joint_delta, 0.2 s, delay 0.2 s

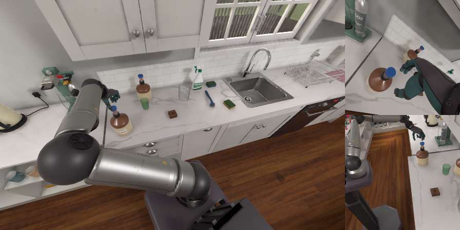R joints -61 51 -68 82 33 43 23, 642 154 310, 0 0 -100, 91 -41 0, 53, tips 15 13 125, 24 81 125, 6 81 126, -10 40 64, -22 40 58. Torso joints 861. Base. Camera 8 116 833, 56 -33 -76, -51 -86 0

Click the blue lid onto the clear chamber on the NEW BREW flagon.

R486488492517492500498501t500500500i500500500m500500500r500500501l501500501 B500500500
